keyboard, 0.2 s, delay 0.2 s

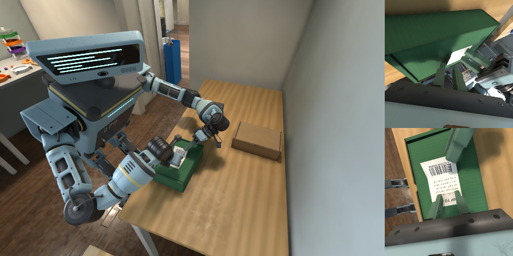R -81 689 520, 18 91 38, 91 -1 -41, 30. L -22 666 587, -74 64 -22, -32 -62 -72, 18. Base. Camera 780, 0 67 74, 100 -1 0

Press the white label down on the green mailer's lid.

R> d9 r2 w19 L> d20 r15 w44 z32
